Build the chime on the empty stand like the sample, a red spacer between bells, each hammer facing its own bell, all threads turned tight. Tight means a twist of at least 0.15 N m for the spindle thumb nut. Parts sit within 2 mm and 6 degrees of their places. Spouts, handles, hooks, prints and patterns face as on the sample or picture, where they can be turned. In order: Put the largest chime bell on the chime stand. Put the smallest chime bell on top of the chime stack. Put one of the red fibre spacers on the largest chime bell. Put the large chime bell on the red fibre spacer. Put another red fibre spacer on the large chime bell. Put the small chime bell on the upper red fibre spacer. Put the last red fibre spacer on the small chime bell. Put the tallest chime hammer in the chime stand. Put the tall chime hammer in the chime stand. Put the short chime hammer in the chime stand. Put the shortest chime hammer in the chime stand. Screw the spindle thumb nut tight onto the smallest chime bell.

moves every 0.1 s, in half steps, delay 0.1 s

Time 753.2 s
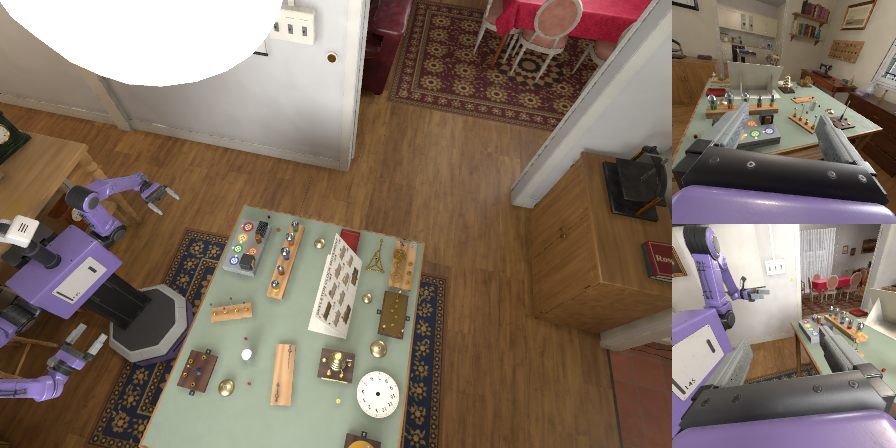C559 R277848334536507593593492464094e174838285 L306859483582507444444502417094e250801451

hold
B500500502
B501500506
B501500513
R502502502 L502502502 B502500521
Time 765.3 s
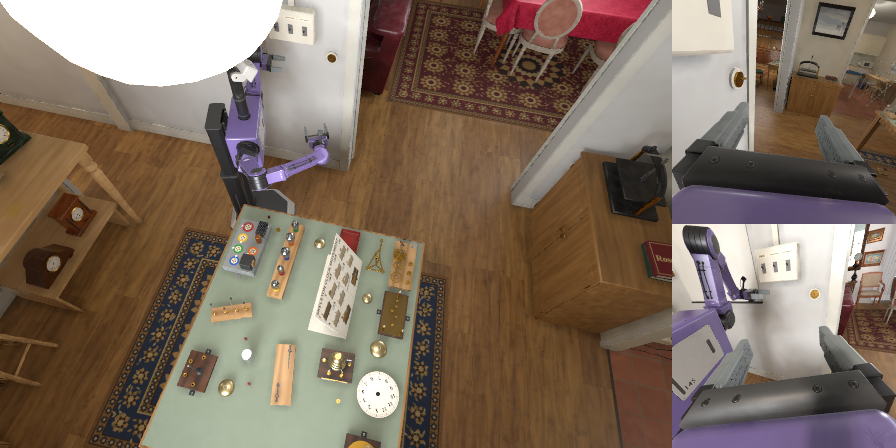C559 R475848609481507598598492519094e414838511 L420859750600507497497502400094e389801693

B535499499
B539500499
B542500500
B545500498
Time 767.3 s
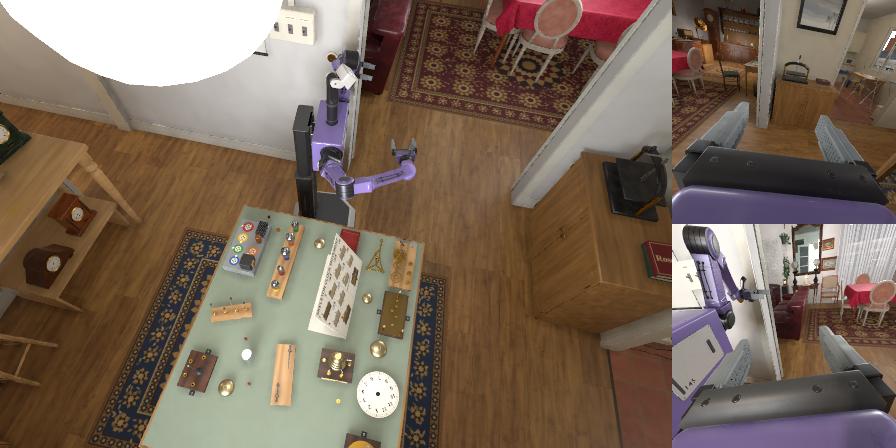C559 R596848588497507600600492503094e520838502 L565859737598507480480502402094e526801685

B578499483
B578499485
B578499484
B578499484
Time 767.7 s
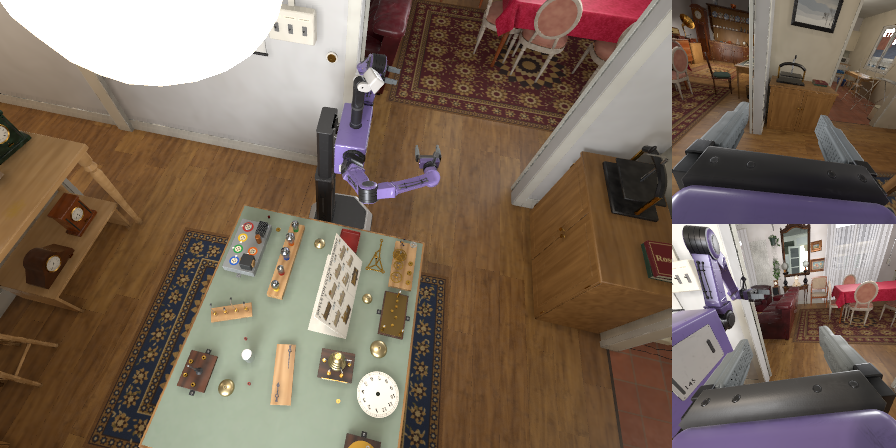C559 R627848579502507600600492498094e547838496 L603859729597507476476502403094e561801679

B578499484
B578499484
B577499485
B575499485
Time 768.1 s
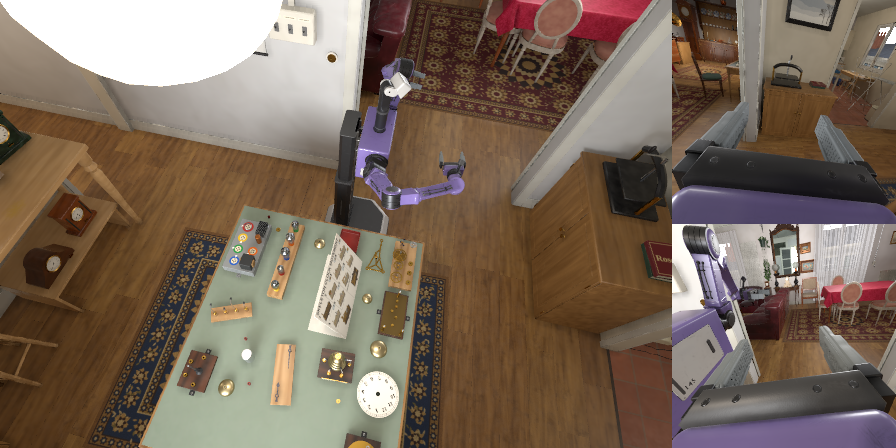C559 R658848568507507600599492494094e574838489 L641859719596507471471502404094e596801671

B574499485
B573499485
B571499486
B569499486
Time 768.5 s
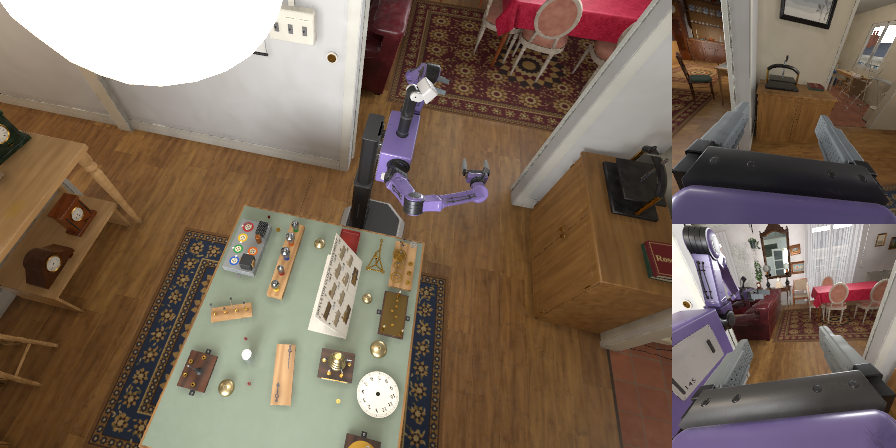C559 R686848557511507599599492489094e598838482 L675859708594507467467502406094e629801663

B567499487
B565499487
B563499488
B561499488
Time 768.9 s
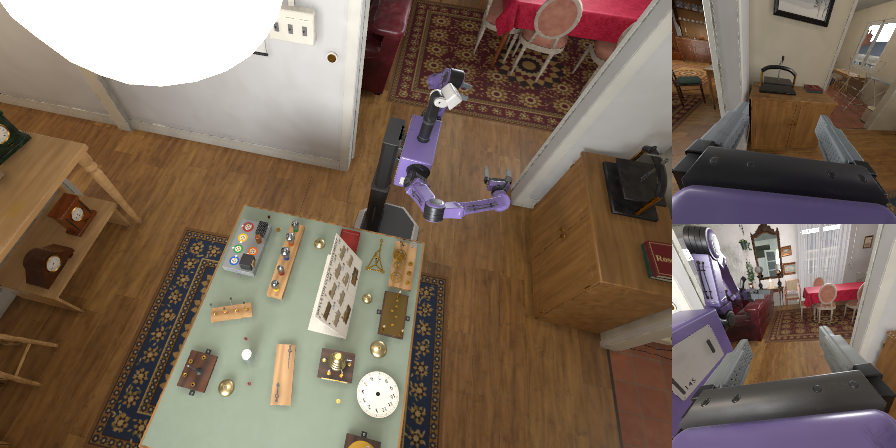C559 R710848546515507599599492485094e620838474 L706859697593507463463502407094e658801654

B558499489
B555500489
B552500490
B549500490
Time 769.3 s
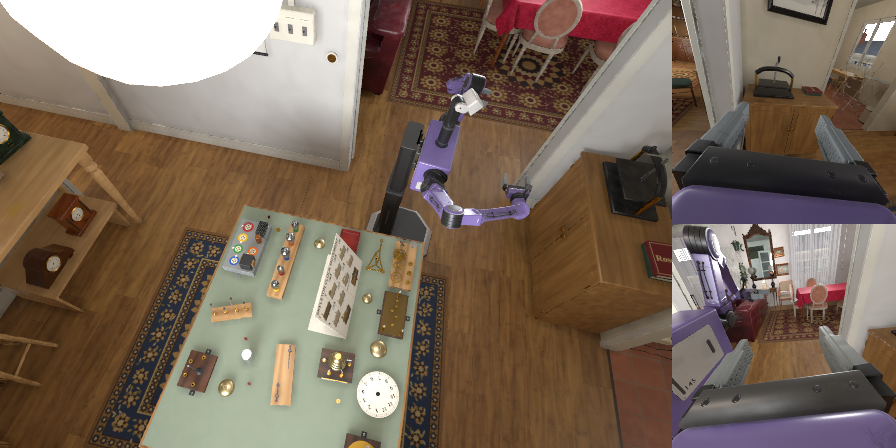C559 R731848536518507598598492483094e639838467 L732859688592507461460502408094e682801645

B545500490
B542500491
B539500491
B536500492
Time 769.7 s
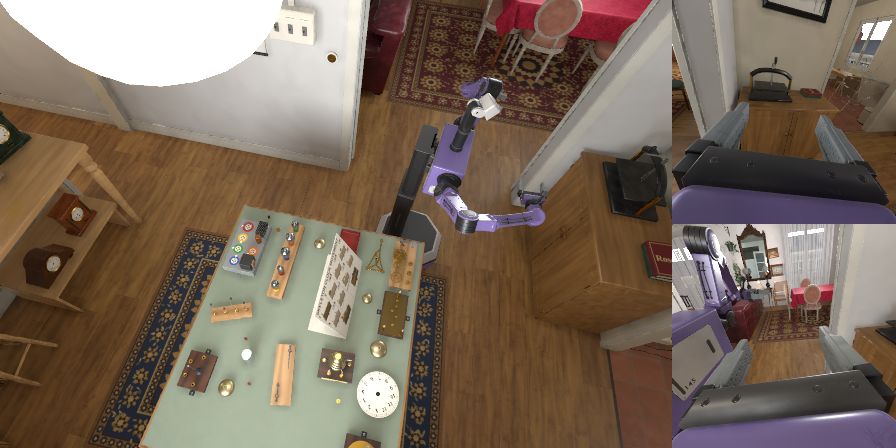C559 R745848528520507598598492480094e650838463 L749859680591507459458502409094e696801640

B532500493
B528500494
B524500495
B520500496
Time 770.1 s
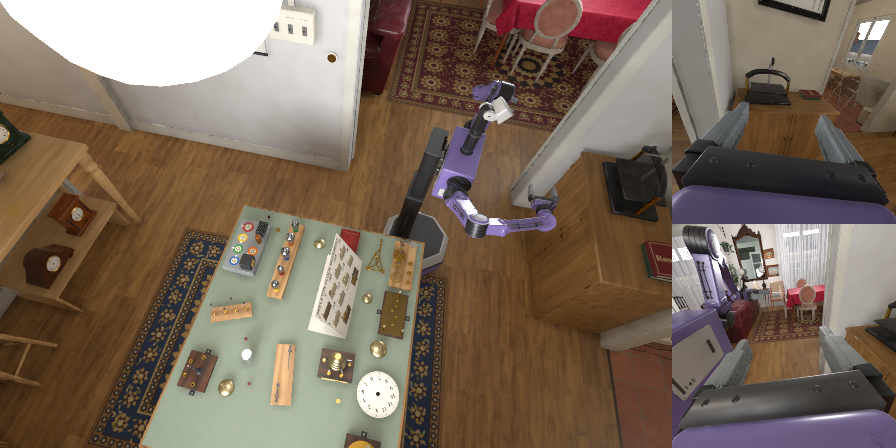C559 R758848521522507597597492478094e662838457 L764859673590507457456502410094e713801633

B516500496
B513500497
B509500498
hold
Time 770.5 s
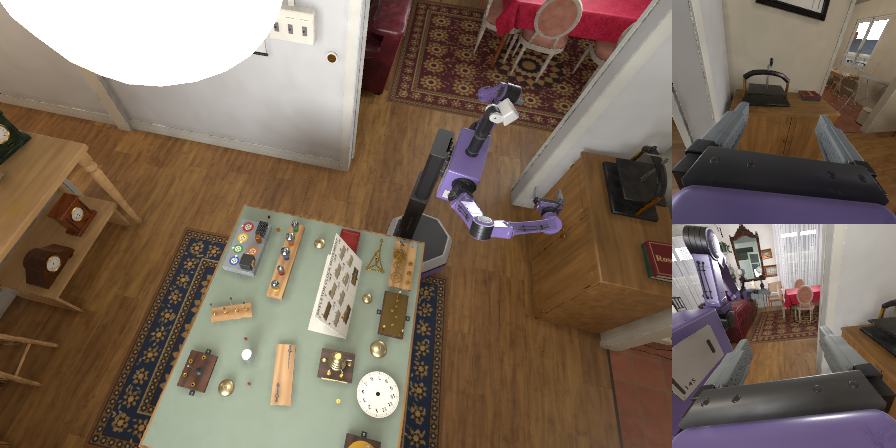C559 R762848518523507597597492477094e666838455 L771859670589507456456502410094e719801631

hold
hold
hold
hold
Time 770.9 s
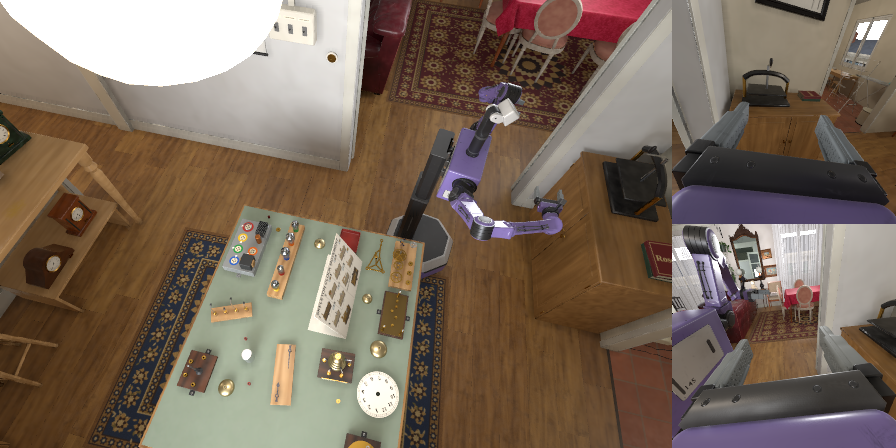C559 R762848519523507597597492477094e666838455 L770859670589507456456502410094e719801631

hold
hold
hold
hold
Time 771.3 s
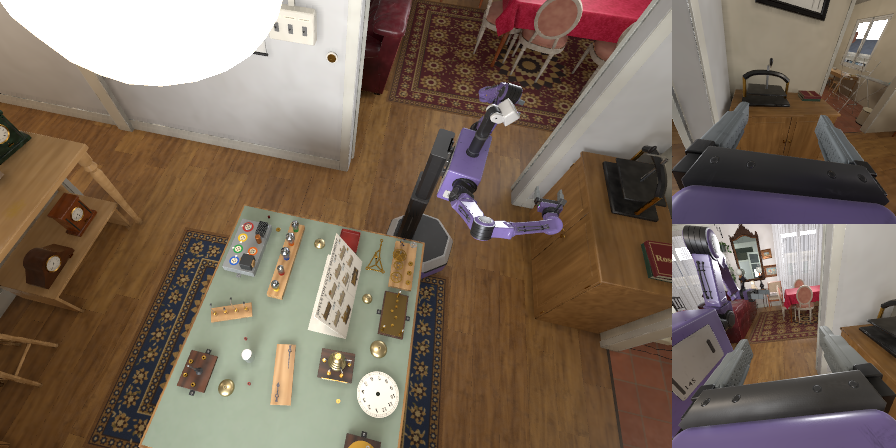C559 R762848518523507597597492477094e666838455 L770859670589507456456502410094e719801631

B501500499
B503500495
B505500489
B508500482
